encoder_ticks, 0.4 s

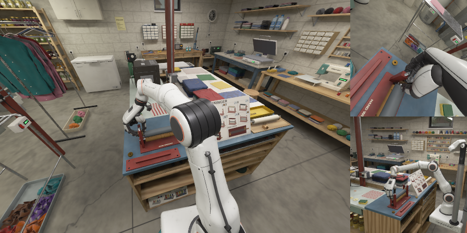R joints -20 24 81 3 85 -111, 579 284 141, 3 -18 -98, -15 97 -18, 27, tips 21 41 177, 34 88 178, 9 89 178, -14 57 92, -30 56 83. Torso joints 457. Base. Camera 27 144 676, 77 -13 -62, -16 -99 0
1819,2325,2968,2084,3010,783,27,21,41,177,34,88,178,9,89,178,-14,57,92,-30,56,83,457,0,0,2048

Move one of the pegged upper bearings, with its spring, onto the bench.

1820,2324,2964,2083,3017,782,11,22,52,174,33,83,177,9,85,176,-14,58,85,-29,57,77,457,0,0,2048
